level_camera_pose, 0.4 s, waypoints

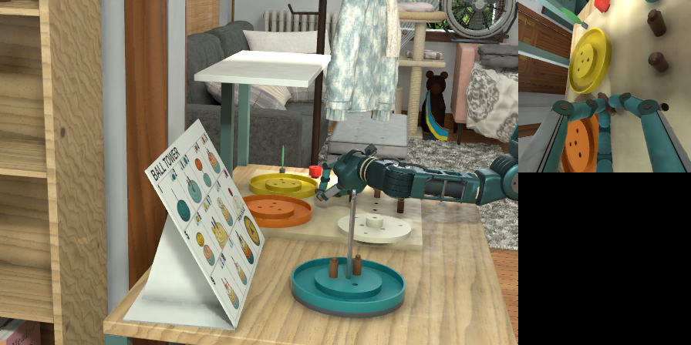R 176 527 1757, -51 59 63, 37 81 -46, 9, tips 0 -7 148, 14 8 151, -13 8 151. Base. Camera 585, 1 27 96, 100 -3 0
R544632689449559563537581454009t500500500i500500500m500500500 B500500500

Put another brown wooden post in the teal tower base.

R545630670440566545512563423000i489494494m511493493
